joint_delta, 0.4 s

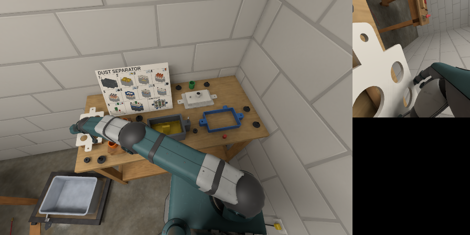R joints -68 77 48 7 -49, 375 743 63, 55 15 -82, -26 97 0, 53, tips 16 1 125, 15 92 126, 7 44 64. Torso joints 709. Base. Head 4 58. Camera 9 179 826, 53 4 -85, 7 -100 0

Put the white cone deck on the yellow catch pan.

R499309786407501485t499514501i501486501m500500500 B500500500
